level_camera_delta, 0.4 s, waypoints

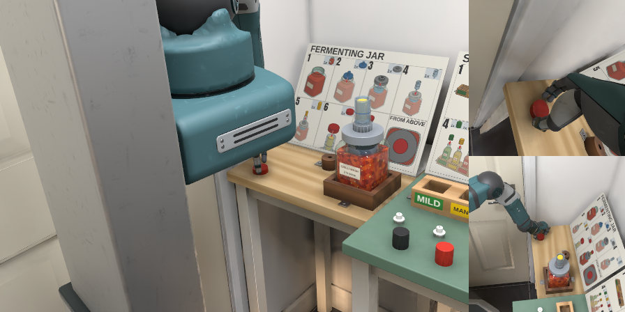R 5 610 1234, 0 100 1, 14 -1 99, 47, tips 15 17 125, 24 78 125, 6 79 126. Base. Camera 635, -4 43 90, 99 10 0

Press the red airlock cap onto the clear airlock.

R500509499500500499477t500506500i500492500m500491500
